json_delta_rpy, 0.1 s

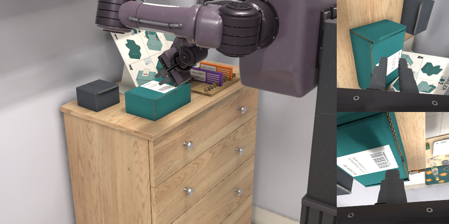R 550 -173 1088, 10 56 -82, -98 18 0, 0. L 498 -23 1119, 77 -20 -60, 62 0 79, 16. Base. Camera -451 1144 1647, 57 -72 -40, -79 -61 -2

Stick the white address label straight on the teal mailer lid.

{"right": {"position": {"x": -15.2, "y": -13.6, "z": 5.9}, "grip": 0.36}, "left": {"grip": 0.51}}
